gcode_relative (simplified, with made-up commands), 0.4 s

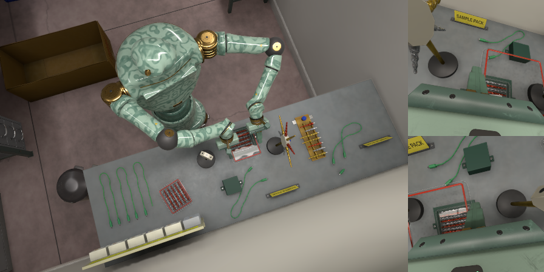R 535 89 136, 45 -11 -89, -23 -97 0, 0. L 574 267 135, 72 -17 -68, -24 -97 0, 0. Base. Camera 605 -121 1463, -16 11 -98, 53 84 1

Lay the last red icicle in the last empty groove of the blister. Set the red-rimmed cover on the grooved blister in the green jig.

T1 G91 G1 X-30.2 Y16.7 Z-56.8 A0.1 B-0.1 C-0.6 S0.0
T2 G91 G1 X-27.6 Y16.4 Z-57.5 A0.2 B-0.1 C-0.8 S0.0
